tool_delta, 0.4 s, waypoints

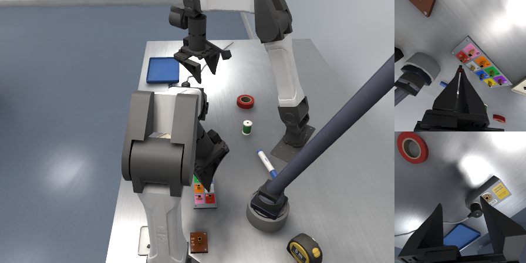R 33 572 947, -1 100 0, -64 0 -77, 75. L 22 631 522, 45 90 -2, -49 26 83, 5. Camera 687, 0 66 76, 100 0 0

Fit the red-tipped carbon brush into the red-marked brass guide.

R500500500 L500497503510500518495
